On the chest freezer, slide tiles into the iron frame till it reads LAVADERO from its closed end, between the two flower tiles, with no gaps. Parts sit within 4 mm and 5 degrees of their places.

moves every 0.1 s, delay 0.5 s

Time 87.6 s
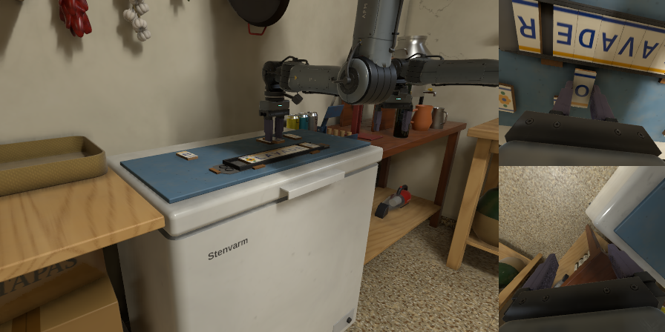C518 R628553520500600500400500503094e670499439 L520556495500600500420500439034e558505414

L546501510500499500500
L537506508
L526510506
L514507503
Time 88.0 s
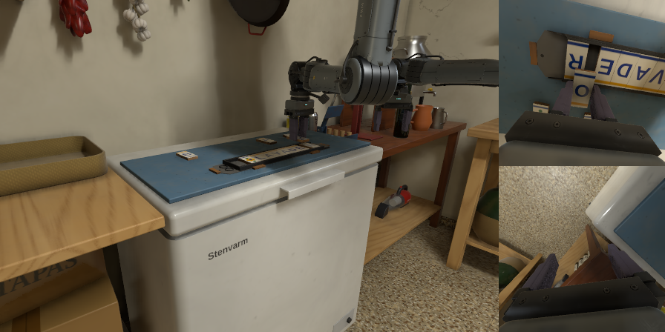C518 R628553520500600500400500503094e670499439 L541556500500600500421500439034e558505411

hold
hold
hold
L500503499
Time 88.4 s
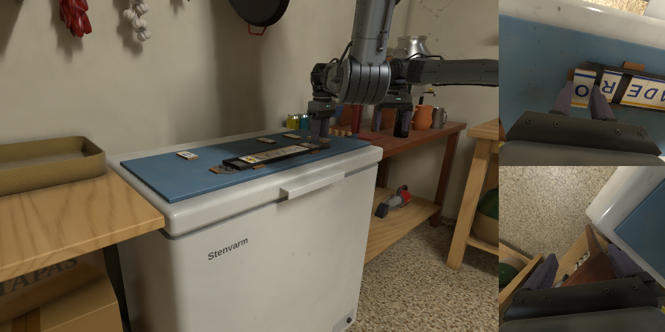C518 R629553520500600500400500503094e670499439 L559558503499600500422499438034e556505413

L500505499
L500506499
L499505499500500499511
L496503497
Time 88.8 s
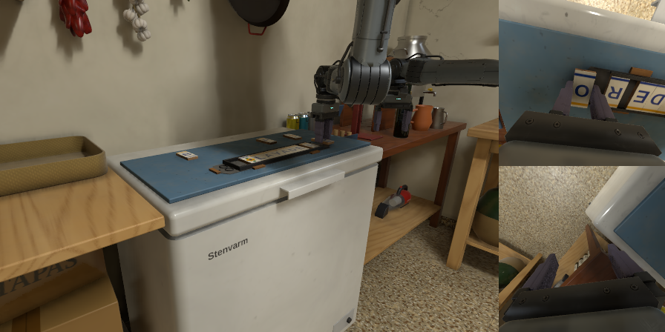C518 R628553520500600500400500503094e670499439 L562559504500600500422500438034e557505414

L492501493
L487501489
L483501487
L481500485
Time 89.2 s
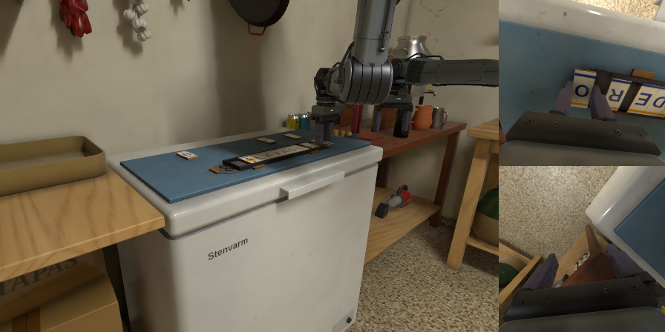C518 R628553520500600500400500503094e670499439 L562562503500600500421500438034e558505414

L481499485
L482500485
L486500488
L492500493
